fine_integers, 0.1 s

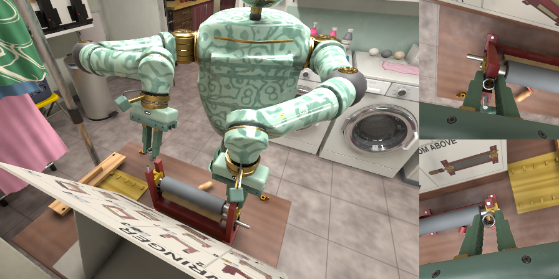R 468 -258 233, 31 -12 -94, -36 -93 0, 18. L 554 -29 171, 1 0 -100, -34 -94 0, 18. Base. Camera 868 -64 619, -77 -8 -64, -11 99 1
46758,-25766,23281,29835,-5547,5186,1799,55449,-2860,17114,30921,-5434,109,1812,0,0,0

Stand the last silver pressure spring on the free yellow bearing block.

46816,-25902,22907,29903,-5359,5250,118,55478,-2892,17006,30904,-5427,124,118,-3,-3,1
